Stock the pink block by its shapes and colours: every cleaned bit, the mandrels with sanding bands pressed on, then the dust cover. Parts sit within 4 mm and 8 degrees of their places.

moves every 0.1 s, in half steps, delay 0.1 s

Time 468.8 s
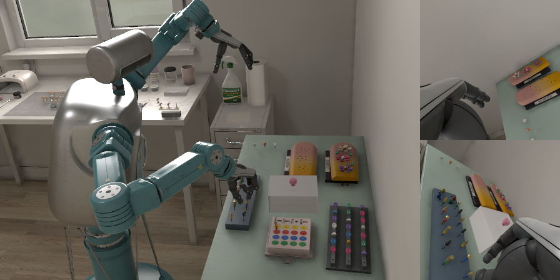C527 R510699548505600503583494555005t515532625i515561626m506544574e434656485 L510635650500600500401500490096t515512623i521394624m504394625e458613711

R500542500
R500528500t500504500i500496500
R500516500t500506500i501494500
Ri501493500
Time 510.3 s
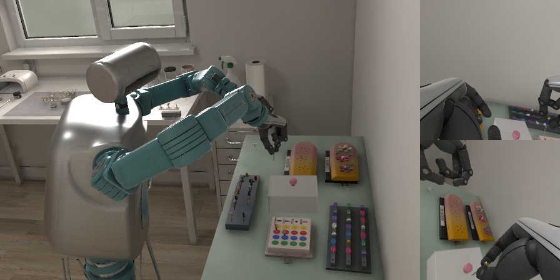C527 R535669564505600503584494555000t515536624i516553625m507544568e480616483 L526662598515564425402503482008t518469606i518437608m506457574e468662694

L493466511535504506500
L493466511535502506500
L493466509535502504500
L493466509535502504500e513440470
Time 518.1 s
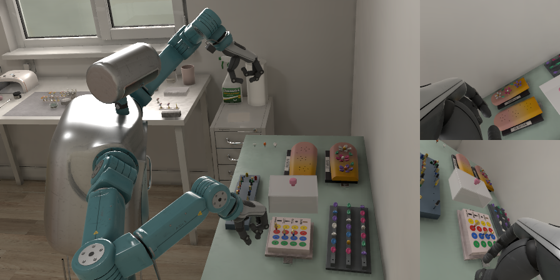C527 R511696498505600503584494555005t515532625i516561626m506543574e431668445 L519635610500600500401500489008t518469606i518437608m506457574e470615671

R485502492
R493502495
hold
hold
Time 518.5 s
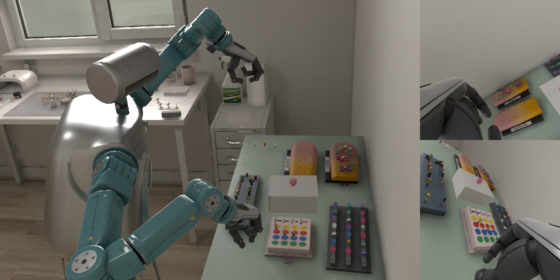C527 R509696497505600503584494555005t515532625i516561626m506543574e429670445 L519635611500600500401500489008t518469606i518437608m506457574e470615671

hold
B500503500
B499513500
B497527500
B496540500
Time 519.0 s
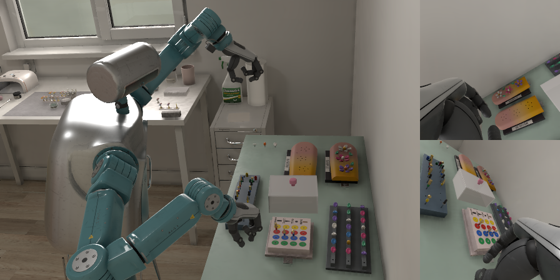C527 R509696500505600503584494555005t515532625i516561626m506543574e429670448 L518635613500600500401500489008t518469606i518437608m506457574e470615673

B496550500
B495556500
B495558500
B495555500
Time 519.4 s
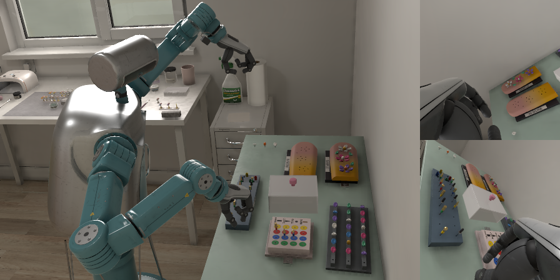C527 R504696523505600503584494555005t515532625i516561626m506543574e425670468 L514635636500600500401500489008t518469606i518437608m506457574e466615694

B496548500
B496537500
B498523500
B499509500
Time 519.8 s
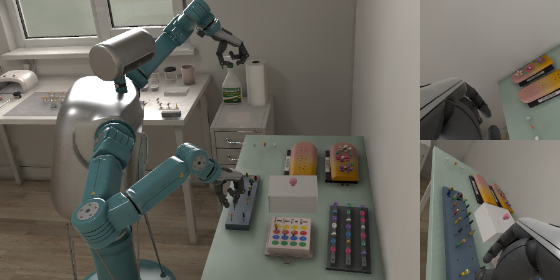C527 R500696543505600503584494555005t515532625i516561626m506543574e420670489 L510635656500600499401500489008t518469606i518437608m506457574e462615715

hold
hold
hold
hold
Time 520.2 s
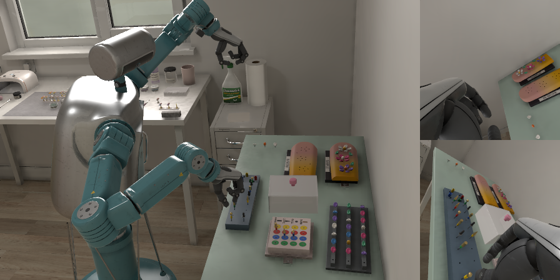C527 R500696543505600503584494555005t515532625i516561626m506543574e420670492 L510635656500600500401500489008t518469606i518437608m506457574e461615717

hold
hold
R500510500
R500520500
R500536500
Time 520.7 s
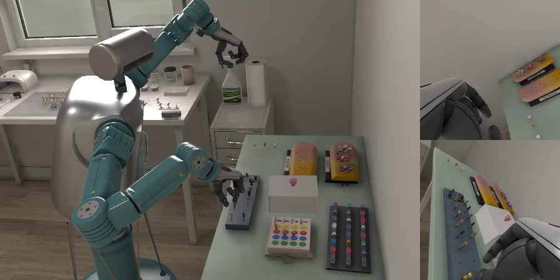C527 R500697543505600503584494555005t515532625i516561626m506543574e420670492 L510635657500600500401500489008t518469606i518437608m506457574e461615717

R498548500
R498542498
R500528498t500504500i500496500
R500516500t500506500i501494500
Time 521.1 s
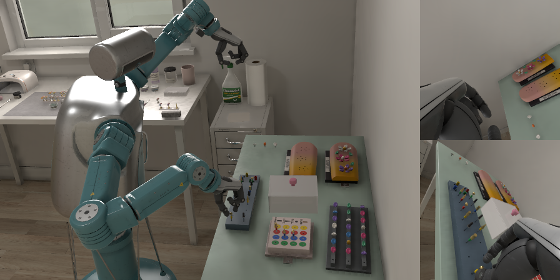C527 R500705543505600503584494555005t515532625i516561626m506543574e417672492 L510635657500600500401500489008t518469606i518437608m506457574e461615717

R500508500
R500502500t500506500i501494500
Rt500505500i501494500
Rt500502499i500497499
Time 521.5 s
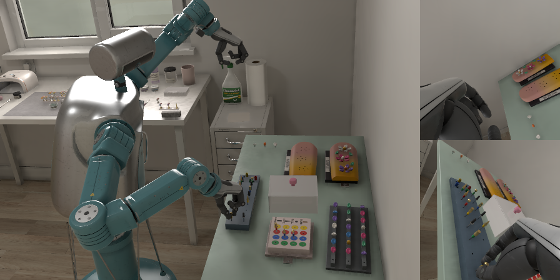C527 R500707543505600503584494555000t515538625i517555627m506543574e417673492 L510635657500600500401500489008t518469606i518437608m506457574e461615717

Rt500504498i500495498m500500498
Ri500497498m500500497
R500498500t501506498i500499499m500500497
R500494500i500500499m500500497
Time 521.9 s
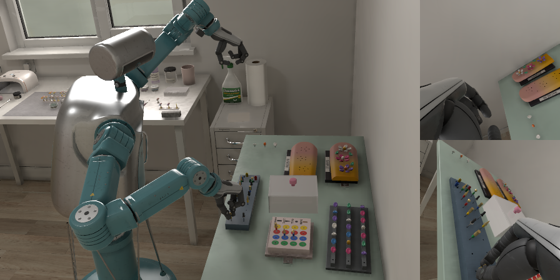C527 R500707543505600503584494555000t515536625i517551625m506543572e417673492 L510635657500600500401500489008t518469606i518437608m506457574e461615717

R500490500
R500486500
R500484500
R500480500
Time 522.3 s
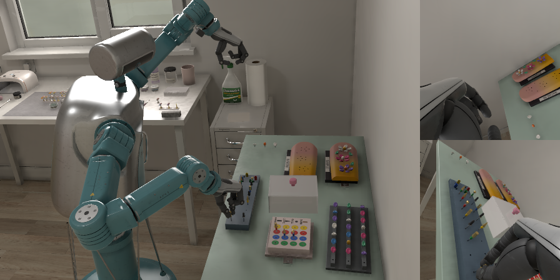C527 R500705543505600503584494555000t515536625i517551626m506543570e417673492 L510635657500600500401500489008t518469606i518437608m506457574e461615717

R500470500
R504458500
R521446492
R544444483
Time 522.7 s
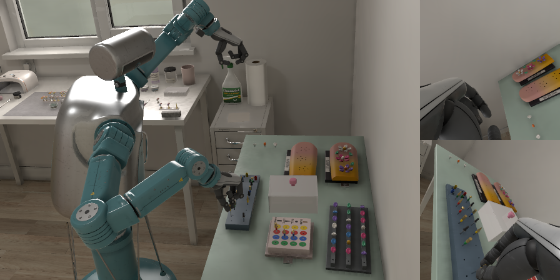C527 R500699543505600503583494555000t515536625i517551626m506543570e419671492 L510635657500600500401500489008t518469606i518437608m506457574e461615717

R572464474
R591488468
R597500464
R597502464
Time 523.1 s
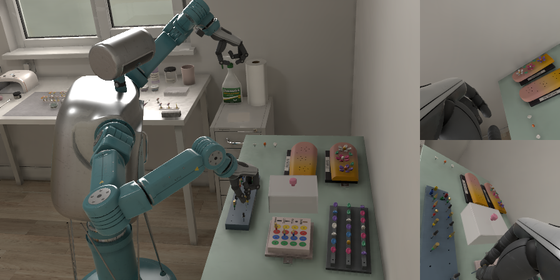C527 R517691537504600503583495555000t515536625i517551626m506543570e433656492 L510635657500600500401500489008t518469606i518437608m506457574e461615717

R599500463
R597504464500500498500e571452527
R581522469
R562542477
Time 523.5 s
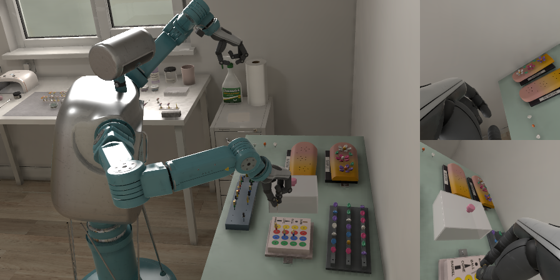C527 R535691530504600503583494555000t515536625i517551626m506543570e445646496 L510635657500600500401500489008t518469606i518437608m506457574e461615717

R535544486
R512538495
R500526498
R498514500
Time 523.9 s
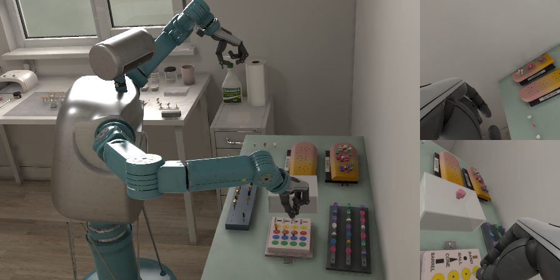C527 R544699527505600503583494555000t515536625i517551626m506543570e453646500 L510635657500600500401500489008t518469606i518437608m506457574e461615717

hold
hold
hold
R500500502
R499502506
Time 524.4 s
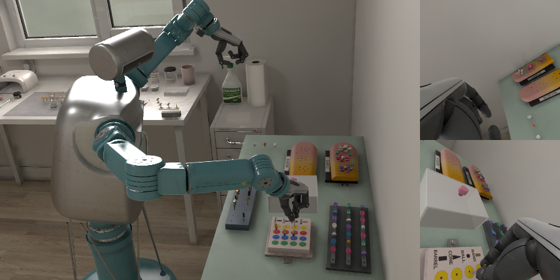C527 R543701527505600503583494555000t515536625i517551626m506543570e452646499 L510635657500600500401500489008t518469606i518437608m506457574e461615717

R499506508
R500506504
R502506500
R504504500
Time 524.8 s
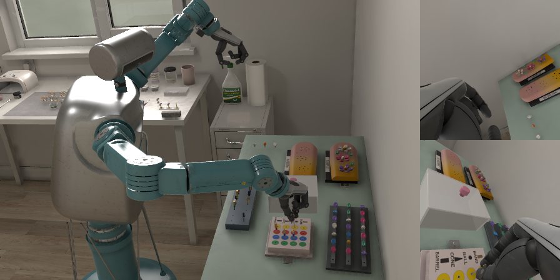C527 R543702528505600503583494555000t515536625i517551626m506543570e453646499 L510635657500600500401500489008t518469606i518437608m506457574e461615717

R502504500
R500504500
R500506500
hold
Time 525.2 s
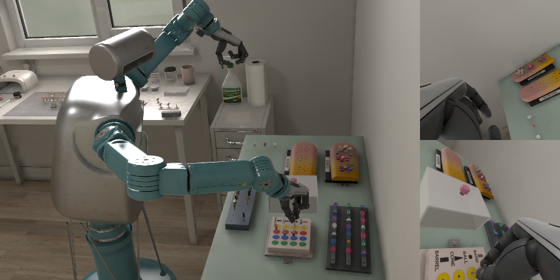C527 R544703528505600503583494555000t515536625i517551626m506543570e453646500 L510635657500600500401500489008t518469606i518437608m506457574e461615717

hold
hold
R500504500
R500510500
R500512500
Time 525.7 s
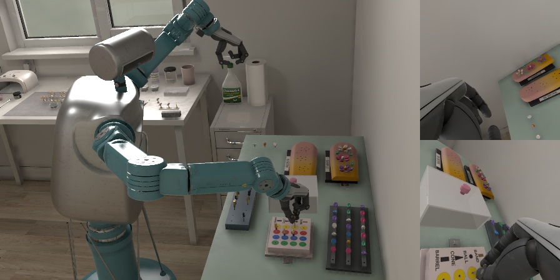C527 R544703528505600503583494555000t515536625i517551626m506543570e453647500 L510635657500600500401500489008t518469606i518437608m506457574e461615717

R500510500t501505499m500500499
R500508500t500502499
Rt500499500i500501500m500500501
Rt500499500i500502501m500500501
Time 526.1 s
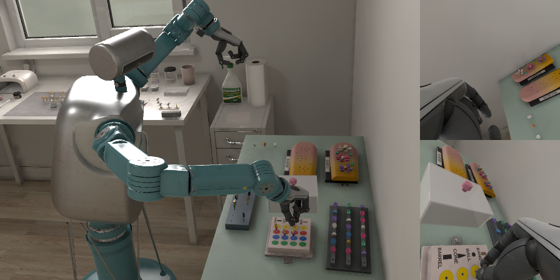C527 R544706528505600503583494555000t515535625i517551625m506543569e453647500 L510635657500600500401500489008t518469606i518437608m506457574e461615717

Rt500499500i499503501
Rt500498500i499504501
Rt501495500i499508501
Ri499511500m500500502
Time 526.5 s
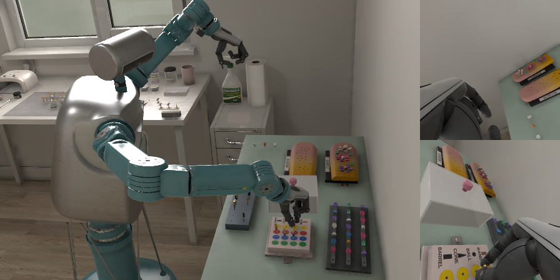C527 R544706528505600503583494555000t515533625i516553626m506543570e453647500 L510635657500600500401500489008t518469606i518437608m506457574e461615717

R500492500t500498499i499508499m500500503
R498480500t500502499m500500503
R494462505m500500502
R489448513i500501500
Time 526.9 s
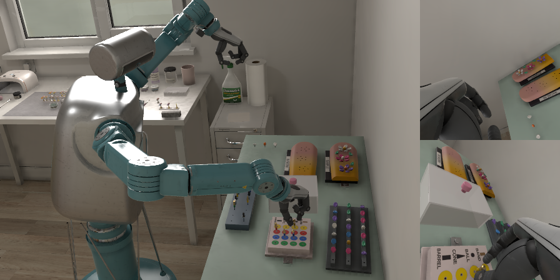C527 R544704528505600503583494555007t515530625i516561625m506543573e453647500 L510635657500600500401500489008t518469606i518437608m506457574e461615717

R471456533m500500501
R450478556t500501500
R437492567
R433498572
